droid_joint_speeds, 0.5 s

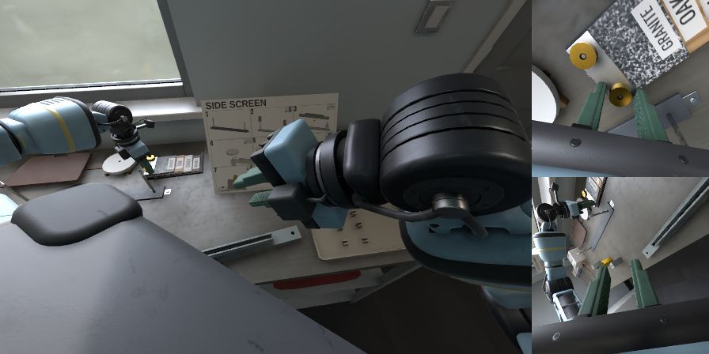R joints 91 2 -53 123 -109 86 106, 313 138 328, -1 74 -67, 0 -67 -74, 26. L joints 70 84 -63 78 -91 72 -19, 400 644 45, 1 0 -100, -22 -98 0, 34. Torso joints 427. Base. Head 29 49. Camera 172 37 553, 58 31 -75, 48 -88 0

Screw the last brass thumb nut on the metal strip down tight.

[0.00, 0.00, 0.00, 0.00, 0.00, 0.00, 0.00, 0.76, 0.00, 0.00, 0.00, 0.00, 0.00, 0.00, -0.01, 0.88, 0.000, 0.000, 0.000, 0.000, 0.00, 0.00]
